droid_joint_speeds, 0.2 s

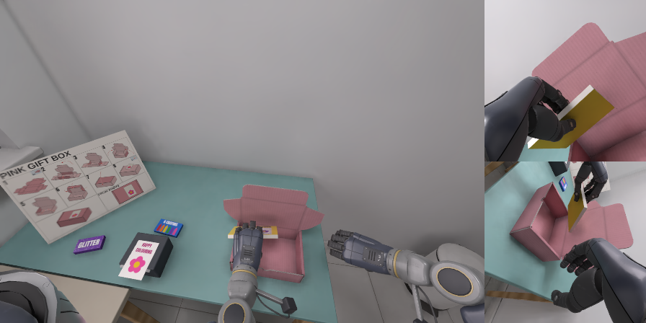R joints 103 52 -103 115 83 -56 -84, 402 -237 883, 50 0 -87, 15 98 9, 40, tips 15 20 125, 21 74 125, 4 74 125, -12 75 122, -28 77 109. L joints -21 -17 -30 110 -83 -52 76, 409 24 893, 69 2 -72, -72 -1 -69, 6, tips 17 -36 125, 22 -58 126, 4 -56 125, -13 -53 122, -27 -52 109. Torso joints 579. Base. Camera 114 13 1448, 74 13 -66, 17 -99 0

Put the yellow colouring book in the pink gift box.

[0.00, 0.00, 0.00, 0.00, 0.00, 0.00, 0.00, 0.58, 0.000, 0.000, 0.000, 0.000, 0.000, 0.000, 0.000, 0.000, 0.000, 0.000, 0.000, 0.000, 0.000, 0.000, 0.000, -0.10, 0.86, -0.68, -0.51, 0.37, -0.95, -0.07, 1.00, 0.000, 0.000, 0.000, 0.000, 0.000, 0.000, 0.000, 0.000, 0.000, 0.000, 0.000, 0.000, 0.000, 0.000, 0.000, 0.000, 0.000, 0.000, 0.00]
